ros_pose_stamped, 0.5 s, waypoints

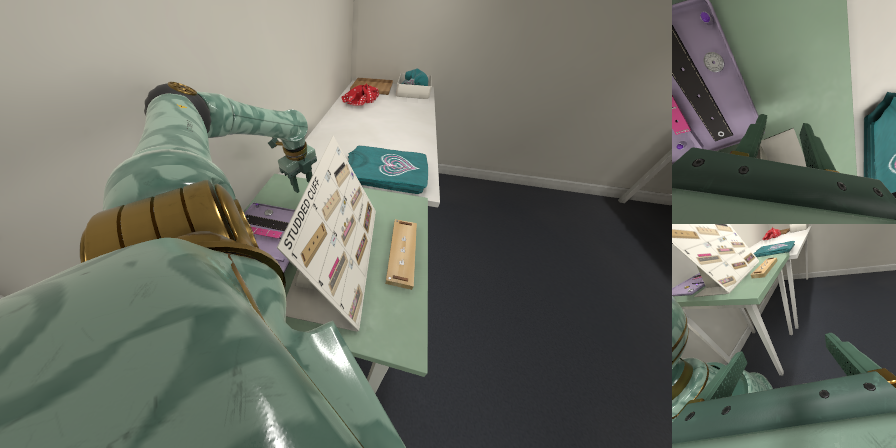R 276 -215 71, 42 81 -42, 89 -45 3, 110. L 347 705 95, 11 10 -99, 96 26 14, 47. Base. Head 60 45. Camera 109 71 568, 36 62 -70, 87 -50 0
right_pose: {position: {x: 0.2759, y: -0.2147, z: 0.0707}, orientation: {x: -0.712, y: -0.450, z: -0.465, w: 0.272}}
right_gripper: {position: 0.1100}
left_pose: {position: {x: 0.3468, y: 0.7053, z: 0.0951}, orientation: {x: 0.605, y: 0.793, z: 0.076, w: 0.014}}
left_gripper: {position: 0.0471}
base: {forward: 0.0000, left: 0.0000, turn_left: 0.000}
head: {pan: 1.049, tilt: 0.779}

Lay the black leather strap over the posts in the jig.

right_pose: {position: {x: 0.2763, y: -0.2151, z: 0.0708}, orientation: {x: -0.712, y: -0.450, z: -0.466, w: 0.271}}
left_pose: {position: {x: 0.2504, y: 0.6339, z: 0.0451}, orientation: {x: 0.386, y: 0.922, z: 0.001, w: 0.004}}
